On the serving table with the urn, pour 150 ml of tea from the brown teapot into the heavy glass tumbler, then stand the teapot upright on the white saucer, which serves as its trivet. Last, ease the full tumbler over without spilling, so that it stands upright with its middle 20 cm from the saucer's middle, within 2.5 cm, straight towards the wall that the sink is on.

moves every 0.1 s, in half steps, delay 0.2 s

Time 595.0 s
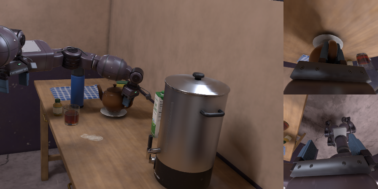C519 R391602524500600501465501406094e383560438 L495657646479597514446500416017e419596636

hold
hold
hold
L496496500
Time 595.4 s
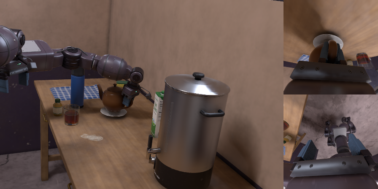C519 R391602523500600501465501406094e383560438 L495656646479597514446500416017e420596635

L496504500
L496514502
L494518504
L494516502
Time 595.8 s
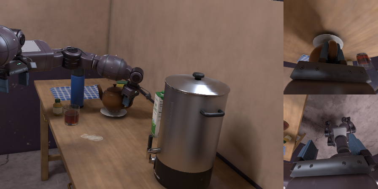C519 R391602524500600501465501406094e383560438 L495658647479597513446500416017e420597635

L496512500
L498506500
L498502500
L498500500
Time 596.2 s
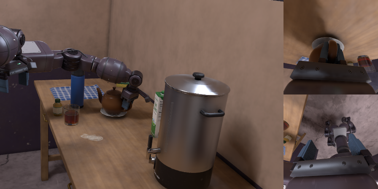C519 R391601524500600501465501406094e383560438 L495662647479597513446500416017e420599635

hold
hold
L500494500504500504500
hold
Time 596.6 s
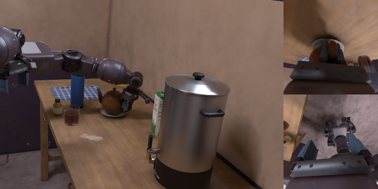C519 R391602523500600501465501406094e383560438 L495663647478596514446500416017e420599634

hold
L498492500502500504500
hold
hold
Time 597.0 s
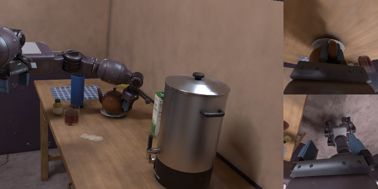C519 R391602524500600501465501406094e383560438 L495663647478596515446500416017e421600633

hold
L496498500500500500528
L496498500
hold
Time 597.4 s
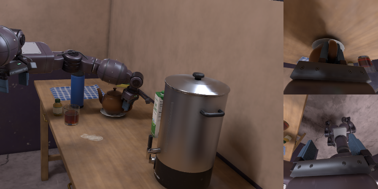C519 R391602523500600501465501406094e383560438 L495663647478596514446500416017e420599634

hold
hold
hold
L500494500500500498500
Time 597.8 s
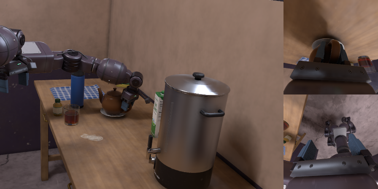C519 R391602523500600501465501406094e383560438 L495663647478596514446500416045e420600634

L500486498498500498500
L502466498498500498500
L506442496
L506428488500500498540
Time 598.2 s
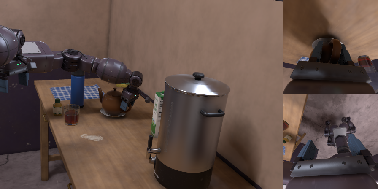C519 R391602523500600501465501406094e383560438 L495661647479597514446500416045e420598635

L499428476498500498540
L485442460498500498540
L465464439498500496540
L450478425496500494540e459462549
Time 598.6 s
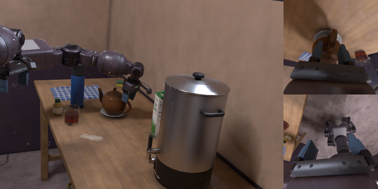C519 R391602523500600501465501406094e383560438 L495646643480597513446500416045e417590639

L436484418494500494539e455460547
L426488418492500494500
L416492426492500494500
L409496438492498494500
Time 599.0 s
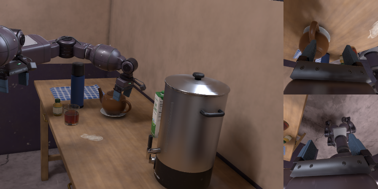C519 R391602523500600501465501406094e383560438 L486641629484598511446501416084e410584647

L401500450492498494500
L395504463492500492500
L390510479492500492500
L390516495494500494500
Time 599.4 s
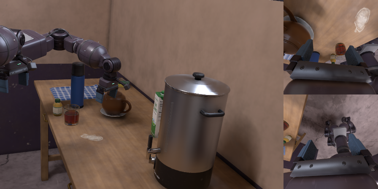C519 R391602523500600501465501406094e383560438 L464640614491599506446500416094e394574658

L392522507494500494500
L396524514494500494500
L408522518494500496500
L428518518494498498500e442468511
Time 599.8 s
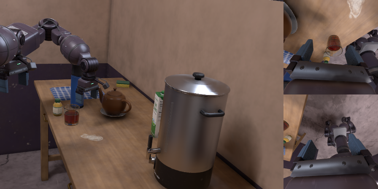C519 R391602523500600501465501406094e383560438 L441643614497600503446501416094e378563664

L454514513496500498500e460482507
L474508507
L488502504500500500500
hold
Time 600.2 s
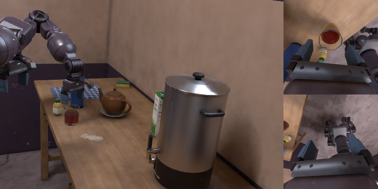C519 R391602523500600501465501406094e383560438 L427647617500600500446500416094e368558666

L500500500
hold
hold
hold
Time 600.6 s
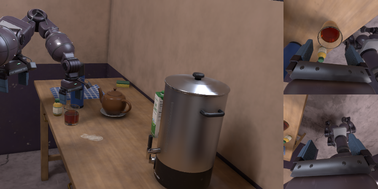C519 R391601524500600501465501406094e383560438 L426647617500600500446500416094e368558666

L502502500
L504504500
hold
hold
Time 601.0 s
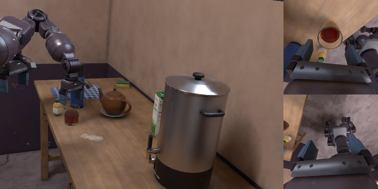C519 R391601523500600501465501406094e383560438 L426647617500600500446500416094e369558666

hold
L502510502
L504524502
L504540502
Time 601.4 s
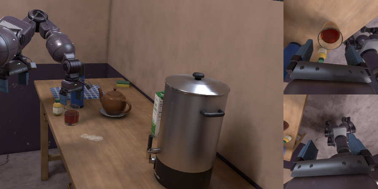C519 R391601523500600501465501406094e383560438 L427648617500600500446500416094e369558666

L504550502
L502554502
L500550500
L500540500
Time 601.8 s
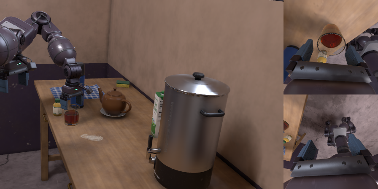C519 R391601523500600501465501406094e383560438 L427657618500600500446500416094e375562665

L500528500
hold
hold
L500500500
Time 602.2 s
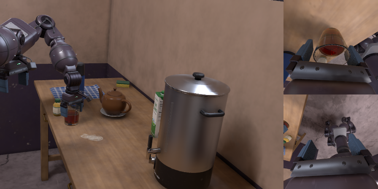C519 R391601523500600501465501406094e383560438 L427665618500600500446500416094e378565665

L500500500500500500496
hold
hold
hold
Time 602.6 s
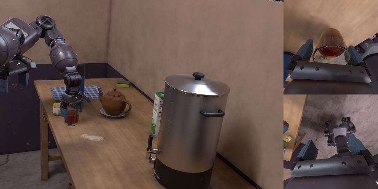C519 R391601523500600501465501406094e383560438 L427665618500600500446500416094e378565665

hold
L500500500500500500496
hold
L500500500500500500496
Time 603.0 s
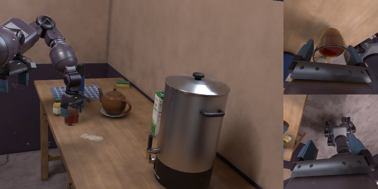C519 R391601523500600501465501406094e383560438 L427665618500600500446500416090e378565665

hold
L500502500500500500496
hold
L498500500500500500496
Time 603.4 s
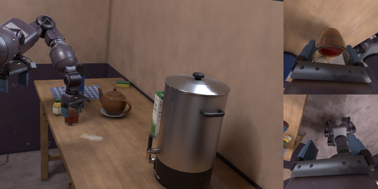C519 R391601523500600501465501406094e383560438 L427665618500600500446500416079e378565665

hold
L500500500500500500496
hold
hold
